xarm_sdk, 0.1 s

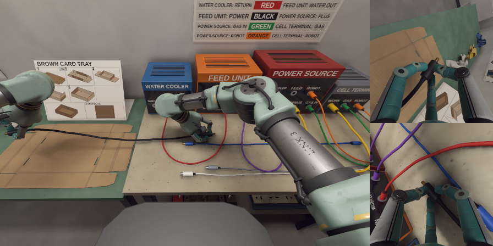R 554 -91 19, 12 -64 -76, -14 74 -66, 17, tips 0 -16 145, 16 7 146, -15 7 145. L 475 595 127, -8 71 -70, -8 70 71, 16, tips 0 13 145, 16 -8 146, -15 -9 146. Base. Head 0 45. Camera 108 3 529, 71 0 -71, 0 -100 0
right.set_servo_cartesian([554.3, -91.3, 19.4, -139.1, -0.2, -169.5])
right.set_gripper_position(105)
right.move_thumb(0.0, -16.0, 145.5)
right.move_index(15.9, 7.3, 145.7)
right.move_middle(-15.2, 6.8, 145.4)
left.set_servo_cartesian([474.5, 594.7, 127.3, 134.6, 0.1, -173.3])
left.set_gripper_position(96)
left.move_thumb(0.0, 13.1, 144.8)
left.move_index(15.5, -8.4, 146.1)
left.move_middle(-15.1, -8.7, 145.8)
base.move(0.0, 0.0, 0.0)
head.move(-0.1, 44.7)

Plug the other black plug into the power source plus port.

right.set_servo_cartesian([553.9, -88.7, 29.2, -136.5, -0.3, -169.5])
right.set_gripper_position(0)
right.move_thumb(0.0, -4.7, 139.7)
right.move_index(0.0, 0.4, 137.0)
right.move_middle(-0.7, 0.2, 137.8)
left.set_servo_cartesian([474.5, 594.9, 127.4, 134.6, 0.2, -173.3])
left.set_gripper_position(3)
left.move_thumb(0.0, 11.9, 144.5)
left.move_index(-5.3, -4.0, 135.1)
left.move_middle(4.0, -4.4, 136.6)
base.move(0.0, 0.2, 0.0)
